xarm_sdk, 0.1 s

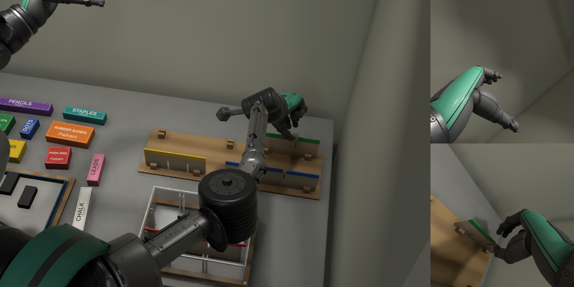R 732 -294 97, 13 -41 -90, 96 29 1, 25, tips 15 26 124, 23 65 126, 6 67 125, -10 40 66, -21 39 60. L 502 33 555, 58 -81 12, -78 -59 -23, 96, tips 15 12 123, 21 -106 124, 4 -106 125, -13 -107 122, -28 -104 102. Camera -200 -545 1158, 58 28 -76, 45 -89 2
right.set_servo_cartesian([731.8, -293.9, 97.0, 179.4, 25.8, 106.7])
right.set_gripper_position(218)
right.move_thumb(15.0, 26.3, 124.1)
right.move_index(23.4, 65.0, 125.7)
right.move_middle(6.1, 66.8, 125.5)
right.move_ring(-9.6, 40.2, 66.2)
right.move_little(-21.3, 39.3, 59.7)
left.set_servo_cartesian([501.7, 32.6, 555.2, -62.9, -75.0, -170.7])
left.set_gripper_position(850)
left.move_thumb(15.1, 12.0, 123.1)
left.move_index(21.1, -105.6, 124.2)
left.move_middle(4.0, -106.2, 125.3)
left.move_ring(-12.6, -106.9, 121.5)
left.move_little(-28.1, -104.4, 102.2)

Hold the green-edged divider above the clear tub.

right.set_servo_cartesian([730.5, -294.6, 83.8, 181.4, 25.8, 107.5])
right.set_gripper_position(151)
right.move_thumb(15.0, 29.2, 124.6)
right.move_index(23.4, 58.9, 125.7)
right.move_middle(6.1, 61.8, 125.5)
right.move_ring(-9.6, 40.2, 66.3)
right.move_little(-21.0, 39.4, 59.3)
left.set_servo_cartesian([501.6, 32.5, 555.3, -62.9, -75.0, -170.8])
